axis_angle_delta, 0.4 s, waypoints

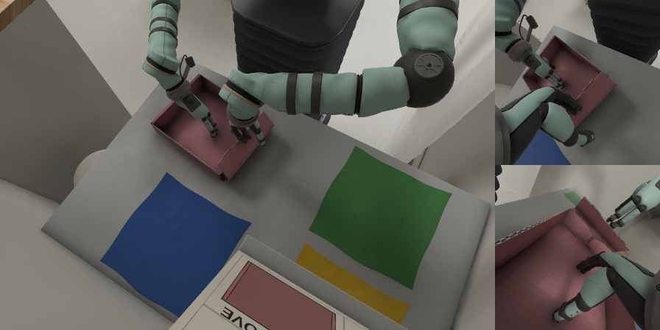R 419 -68 814, 1 2 -100, 26 96 2, 78, tips 13 -6 104, 18 84 105, 4 85 105. L 437 109 920, 7 52 -85, 11 84 53, 41, tips 13 -13 104, 17 -65 105, 3 -68 106. Base. Camera 718 282 1598, -30 -21 -93, -51 86 -3

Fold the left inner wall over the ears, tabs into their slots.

right position: 0.0 0.0 -0.6; rotation: -0.85 0.52 0.05 1.0; gripper: 7.9; thumb: 0.0 0.0 0.0; index: 0.0 0.0 0.0; middle: -0.1 0.4 0.0
left position: -0.1 -1.6 -0.9; rotation: 0.99 -0.12 0.00 2.2; gripper: 4.2; thumb: 0.0 0.0 0.0; index: 0.0 0.0 0.0; middle: 0.1 -0.2 0.0
base: 0.0 0.0 0.0
